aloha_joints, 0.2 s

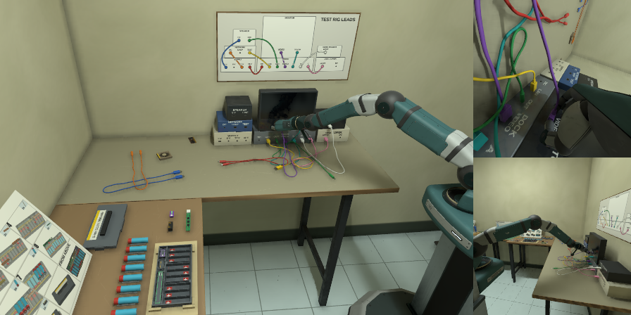R joints 56 63 63 -15 -75, 498 -712 921, -11 -90 -43, 99 -10 -3, 7, tips 18 31 106, 18 62 108, 6 45 63. Torso joints 606. Base. Camera 901 759 1633, -11 -85 -51, -99 11 2
[0.985, 1.102, 1.103, -0.259, -1.317, 0.07, 0.018, 0.031, 0.106, 0.018, 0.062, 0.108, 0.006, 0.045, 0.063, 0.606, 0.000, 0.000, 0.000]

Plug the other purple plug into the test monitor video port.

[0.988, 1.104, 1.089, -0.233, -1.301, 0.00, 0.018, 0.036, 0.104, 0.019, 0.055, 0.106, 0.006, 0.045, 0.063, 0.606, 0.000, 0.000, 0.000]
